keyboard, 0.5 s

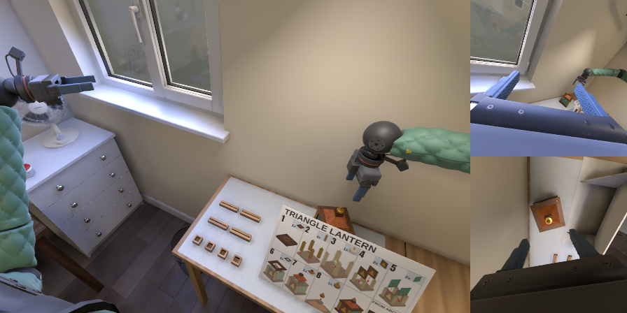R 394 562 467, 0 100 0, -14 0 -99, 80. L -415 259 600, 89 7 45, 46 -19 -87, 110. Base. Camera 867, 0 67 74, 100 0 0

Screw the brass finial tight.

esc
